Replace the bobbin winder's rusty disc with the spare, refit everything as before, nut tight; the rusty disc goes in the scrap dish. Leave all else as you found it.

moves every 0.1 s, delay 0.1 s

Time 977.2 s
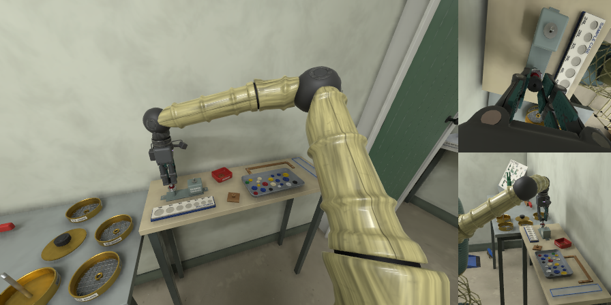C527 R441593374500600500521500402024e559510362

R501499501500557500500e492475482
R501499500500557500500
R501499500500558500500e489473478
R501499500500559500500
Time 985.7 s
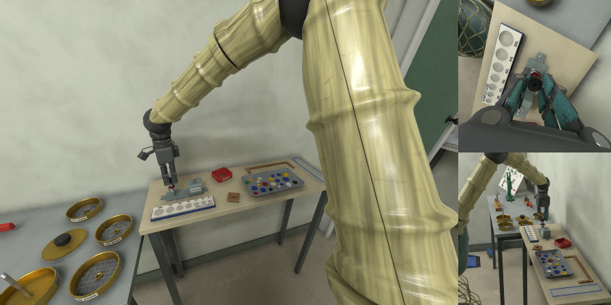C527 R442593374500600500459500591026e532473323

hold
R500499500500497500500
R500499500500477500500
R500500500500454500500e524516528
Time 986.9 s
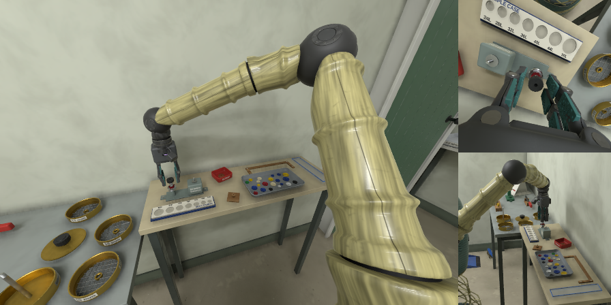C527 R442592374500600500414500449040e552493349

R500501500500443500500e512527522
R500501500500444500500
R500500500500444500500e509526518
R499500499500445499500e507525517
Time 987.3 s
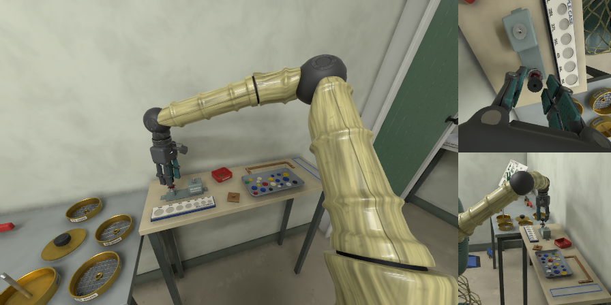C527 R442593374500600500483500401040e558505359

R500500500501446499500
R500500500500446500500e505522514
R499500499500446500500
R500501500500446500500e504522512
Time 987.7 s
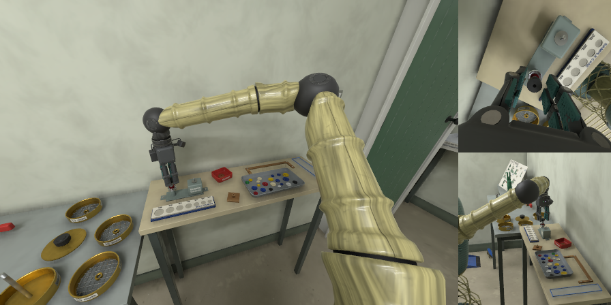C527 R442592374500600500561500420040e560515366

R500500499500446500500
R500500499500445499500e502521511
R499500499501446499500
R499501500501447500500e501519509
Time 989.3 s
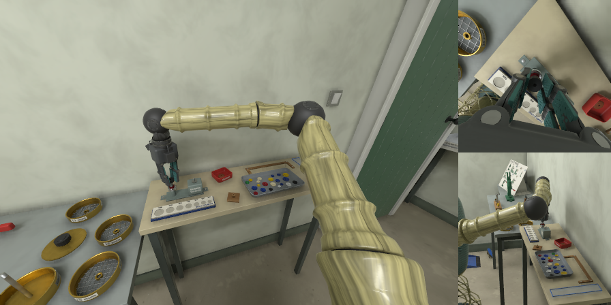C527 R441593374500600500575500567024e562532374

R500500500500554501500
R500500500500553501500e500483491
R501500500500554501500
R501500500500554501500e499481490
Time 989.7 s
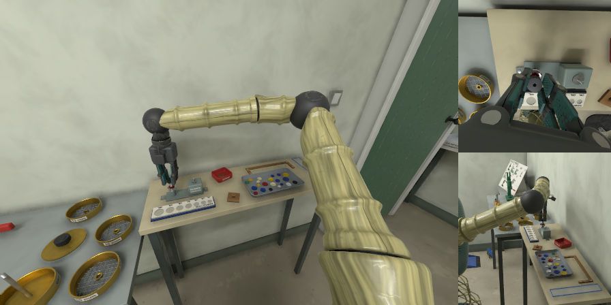C527 R441593374500600500600500493024e561524371

R501500500500554501500
R500500500500554501500e497480489
R500500500500554500500
R501500500500555500500e495479487
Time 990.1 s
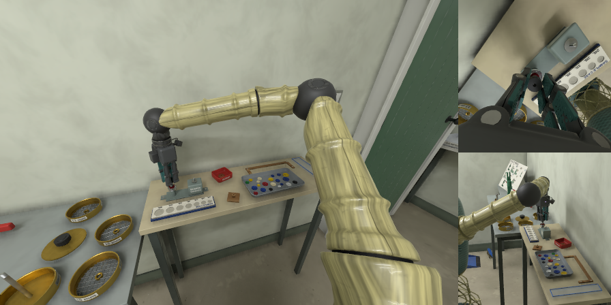C527 R441593374500600500564500423024e560516366

R501500500500555500500
R501500500500555500500e493477484
R501500500500556500500
R501500500500557500500e491475482
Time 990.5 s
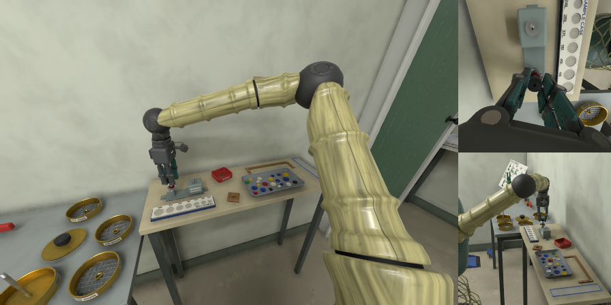C527 R441593374500600500487500401024e558506360

R501500500500557500500
R500500500500557501500e488474478
R500500500500557501500
R500500500499557500500e483473474
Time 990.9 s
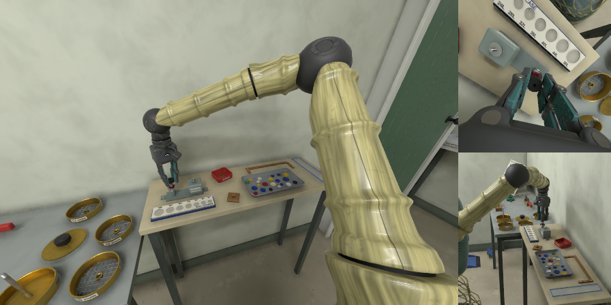C527 R442593374500600501417500445024e553495351

R500500500499559500500e481473472
R500500500500559500500e479474470
R500500500500560500500
R500500500500560500500e473474465
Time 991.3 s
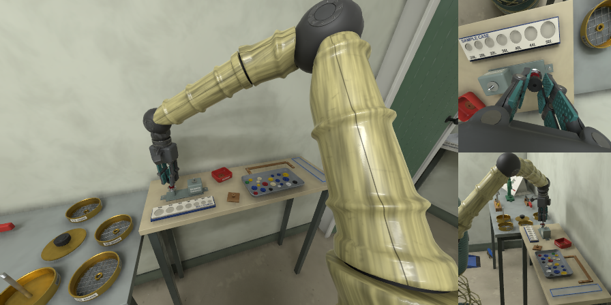C527 R442593374500600500404500529024e545484339

R500500500500559500500
R500499500501544500500e476483472
R500499500501520499500
hold
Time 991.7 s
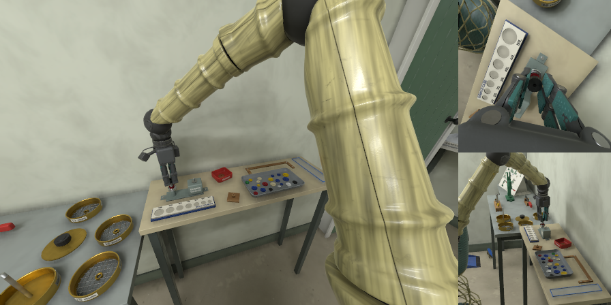C527 R442593374500600500455500589024e534474326

hold
R500499500500500500516
hold
hold
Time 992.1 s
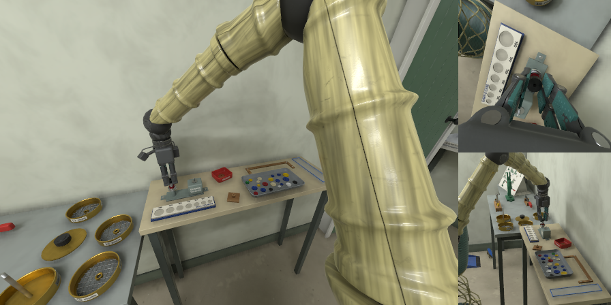C527 R442593374500600500459500591029e533474325

hold
R500500500501494500500
R500500500501472500500
R500500500500451499500e525519530
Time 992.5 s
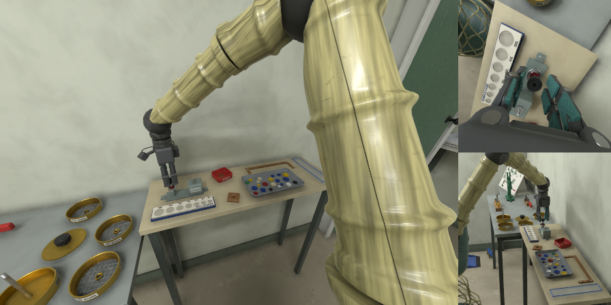C527 R442593374500600501456499590040e534474325

R500501501500442499500
R500501501500440500500e528527536
R500500499500440500500e526528535
R500500499500441499500e523528532
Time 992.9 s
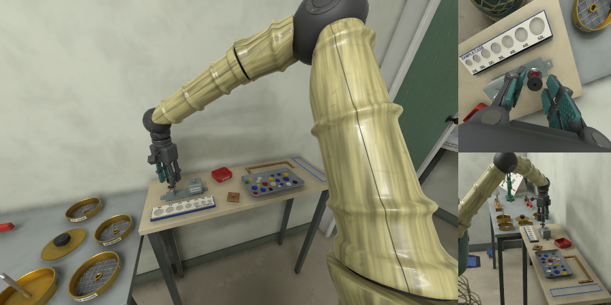C527 R442593374500600501405500530040e545483338

R500500500500442499500
R500500500500444499500e516527525
R500500499500444500500
R500501500500443500500e514528523
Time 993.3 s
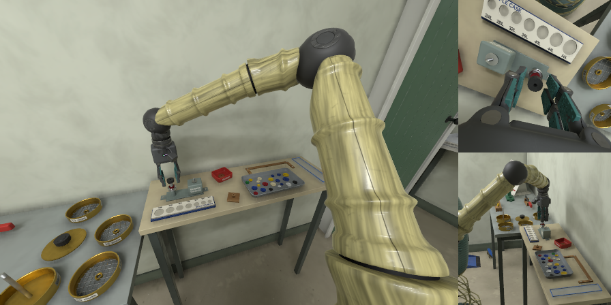C527 R442593374500600500416501446040e553495351

R500500500500443500500
R499500499500444499500e509526519
R500500499500444499500
R500501500500445500500e507524516
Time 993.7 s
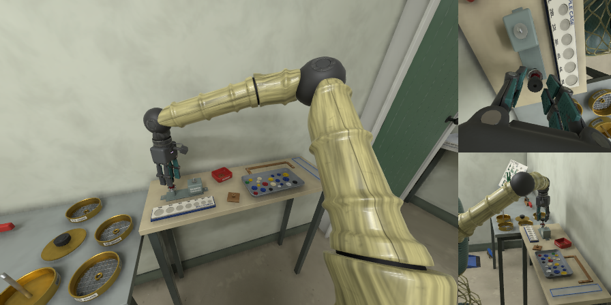C527 R442593374500600500485500401040e558506360

R500500500500446500500
R500500500501446500500e504522513
R499500499501445499500
R500501500500445499500e503522512
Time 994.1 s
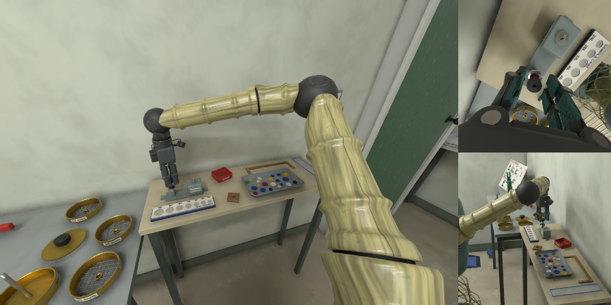C527 R442593374500600500562500421040e561516366

R500500500500446500500
R500501500500446500500e503521510
R500500499500446499500
R499500499500447499500e501519509
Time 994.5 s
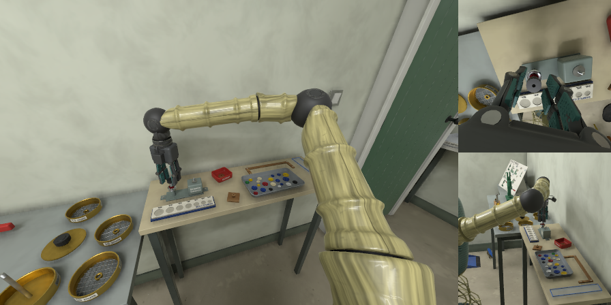C527 R442593374500600500600500492040e562525371

R499499500500448500500
R500501500500448500500e501518508
R500500499501448500500
R499500499500458500475e500513505
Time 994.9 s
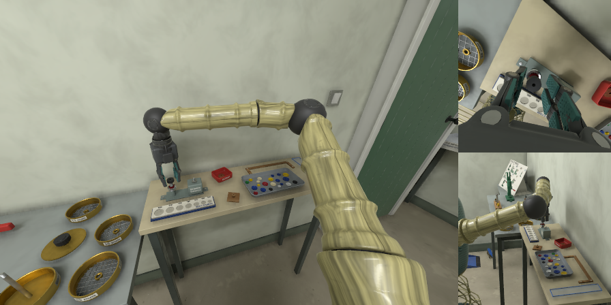C527 R442593374500600500576500565040e562532374

R500500499500478499500
R500501500
hold
hold
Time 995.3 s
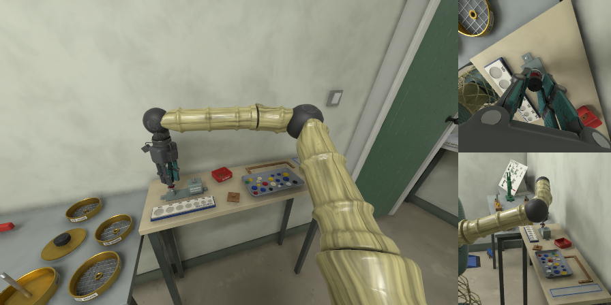C527 R442593374500600500545500589025e562535375

hold
R500500501500522500500e501495498
R500500501500543501500
R500500501500551501500e501485494
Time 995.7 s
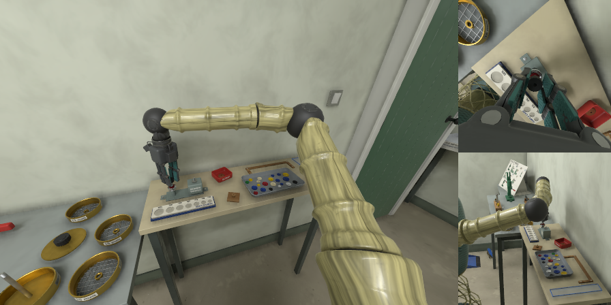C527 R442593374500600500564500577025e562534375

R500500501500553500500
R500500501500554500500e500484493
R501500501500554501500
R501500501500555501500e500482491
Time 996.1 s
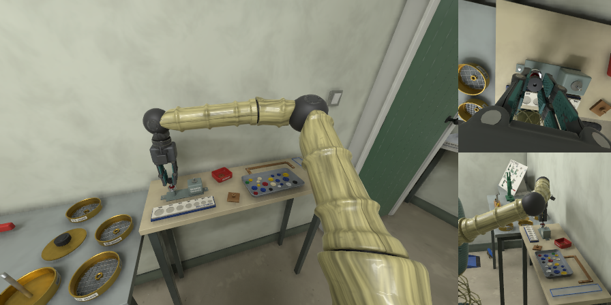C527 R441593374500600500599500510025e562528372

R501500501500555500500
R501500502500555500500e498480490
R501500502500555500500e498481490
R502500502500555500500
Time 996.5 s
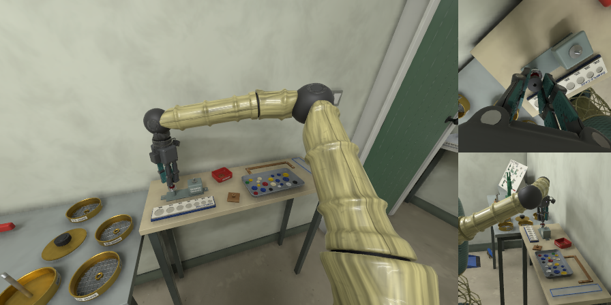C527 R441593374499600500576500434025e561520368

R502500501500555500500e495478487
R502500501500555499500
R502500501500555499500e493477485
R502500501500556499500
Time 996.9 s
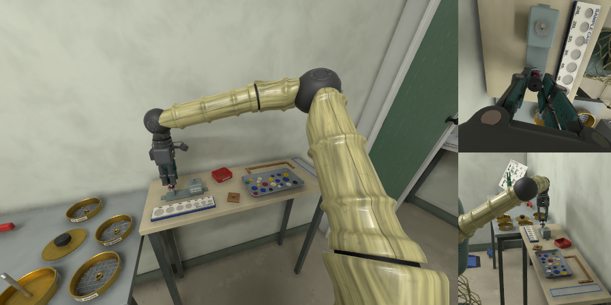C527 R441593374499600500504500400025e559510363

R502500501500556500500e491476482
R502500501500557500500
R502500501500557500500e488474480
R502500501499558500500
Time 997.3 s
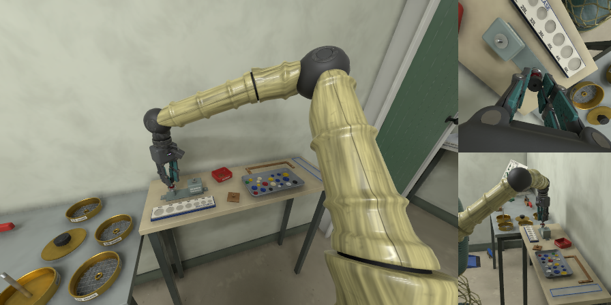C527 R441593374499600500429500430025e556500355

R501500501499554500500e485475477
R501500501500546499500
R501500501500538499500e488483482
R501500501500528500500
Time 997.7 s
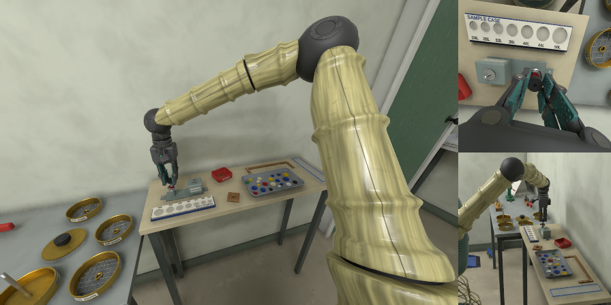C527 R442593374500600500400500495025e550490346

R501500501500519500500
hold
R501499502501504499500
R500500500500499500500
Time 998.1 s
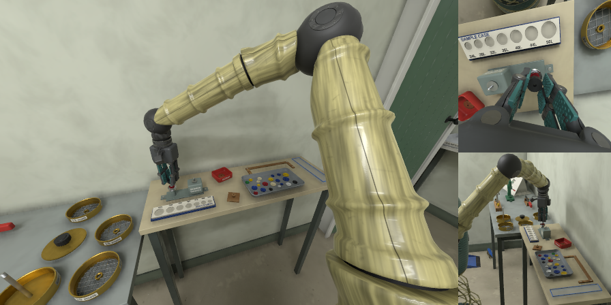C527 R442593374500600500401500516025e547486342

hold
hold
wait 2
R500500500500499500521
hold
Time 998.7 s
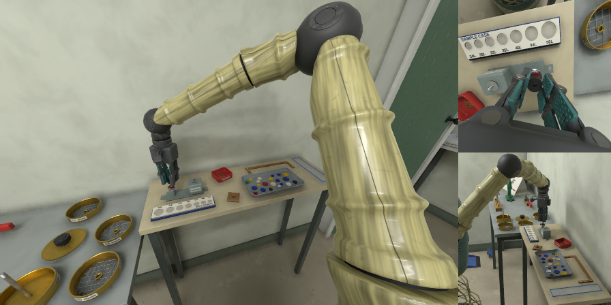C527 R442593374500600500401500516024e547486342

hold
hold
R500495500
R500487500
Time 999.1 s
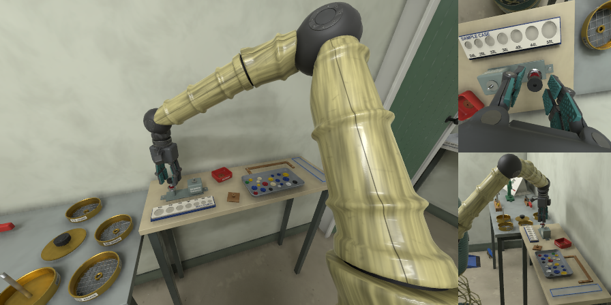C527 R442593374500600500401500515046e547486342

R501475495500500500514
R504463488e514488487
R509459478e520486482
R514465469e522483478
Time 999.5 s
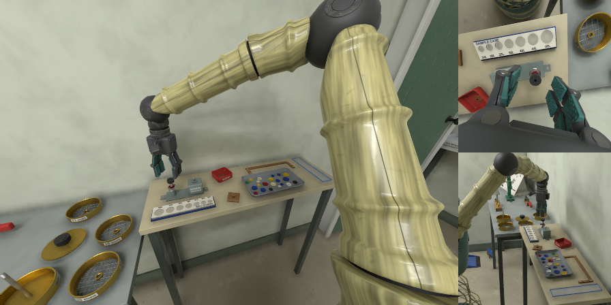C527 R443581371500600500401500515060e551483339

R513475468e520485479
R510484474e515490485
R506493483
R503498493
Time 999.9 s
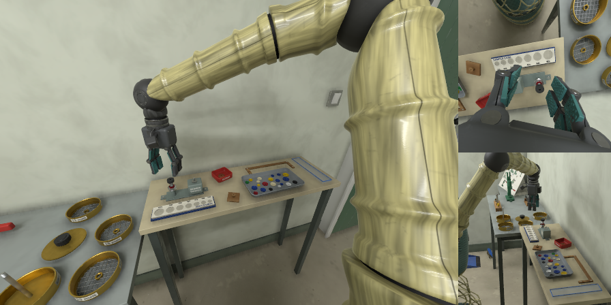C527 R448571359500600500401500515060e559477330

hold
hold
hold
hold
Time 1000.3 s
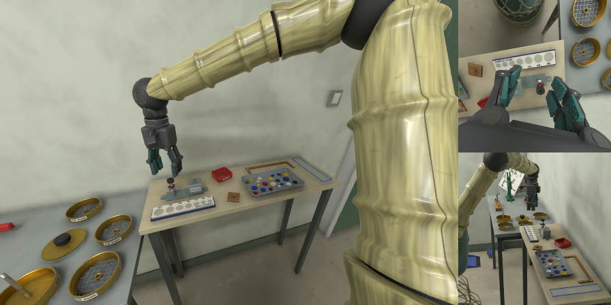C527 R449571358500600500401500515060e560476329

hold
hold
hold
hold
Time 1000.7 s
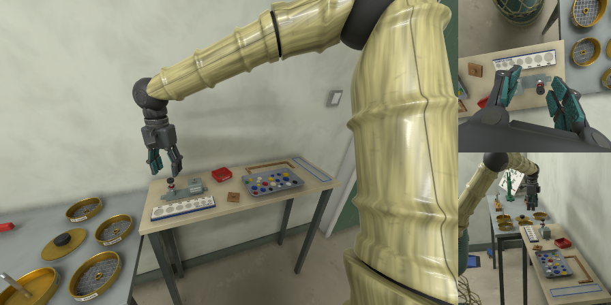C527 R449571358500600500401500515060e560476329

hold
hold
hold
hold
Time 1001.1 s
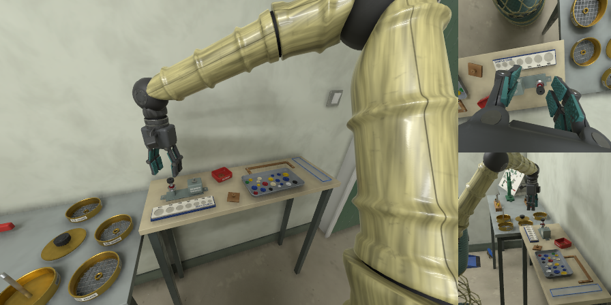C527 R449571358500600500401500515060e560476329

done
